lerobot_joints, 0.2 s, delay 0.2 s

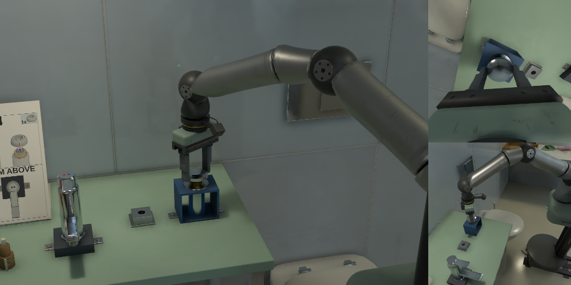R joints -26 58 19 58 -18 67 14, 597 395 120, 0 0 -100, -50 87 0, 58. Torso joints 530. Camera -838 687 898, 88 -21 -43, -23 -97 0
{"j1.pos": -26.3, "j2.pos": 58.0, "j3.pos": 19.5, "j4.pos": 57.5, "j5.pos": -17.9, "j6.pos": 66.9, "j7.pos": 14.0, "grip.pos": 52, "t1.pos": 529.8}

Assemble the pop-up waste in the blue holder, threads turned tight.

{"j1.pos": -31.3, "j2.pos": 57.0, "j3.pos": 8.7, "j4.pos": 57.6, "j5.pos": -8.0, "j6.pos": 65.8, "j7.pos": 60.4, "grip.pos": 43, "t1.pos": 529.8}
